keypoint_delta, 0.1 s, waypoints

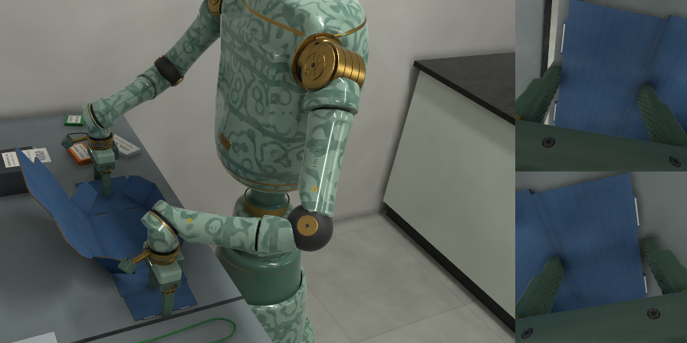R -320 931 1371, 2 100 -2, -46 3 89, 81. L -102 931 954, -2 100 3, -46 -3 89, 79. Base. Camera 945, 6 52 85, 99 -12 0

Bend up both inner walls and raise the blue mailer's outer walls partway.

R502501495501499500499499500 L498501503500498499498500508 B501500500
